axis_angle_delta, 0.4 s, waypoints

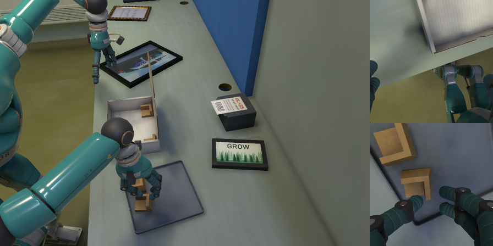R 597 -86 75, 17 2 -98, 97 17 18, 19, tips 0 -19 145, 12 18 146, -12 18 146. L 339 325 175, 0 -17 -98, 1 -98 17, 126, tips 0 75 145, 12 -74 147, -12 -74 147. Base. Camera 791 -537 787, -13 72 -69, 98 17 -1

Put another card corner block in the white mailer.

right position: -0.1 0.1 -3.9; rotation: -0.04 0.16 0.99 1.4; gripper: 1.9; thumb: 0.0 0.0 0.0; index: 0.0 0.0 0.0; middle: 0.0 0.0 0.0
left position: 0.0 0.0 0.0
base: 0.0 0.0 0.0
